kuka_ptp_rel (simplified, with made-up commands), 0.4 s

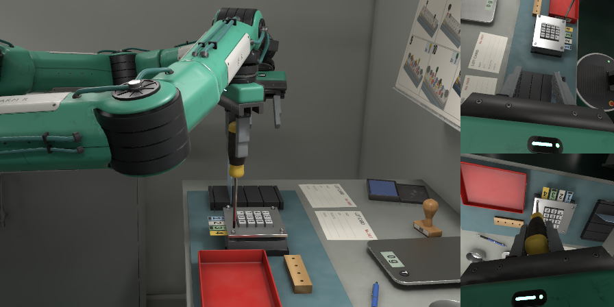R joints 97 20 -81 88 95 -102 -130, 604 -37 221, 2 -1 -100, -33 95 -1, 29. L joints 78 45 -62 77 115 -84 -59, 689 224 197, -1 -70 -72, -100 1 0, 52. Torso joints 490. Base. Camera 485 -1105 559, 10 95 -31, 100 -9 3

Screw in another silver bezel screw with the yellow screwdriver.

R: PTP_REL {A1 -1.26, A2 0.17, A3 0.11, A4 0.16, A5 -0.45, A6 0.68, A7 -13.38}
R: GRIP(19.2)
L: PTP_REL {A1 -0.07, A2 0.01, A3 -0.01, A4 0.00, A5 -0.01, A6 0.05, A7 -0.06}
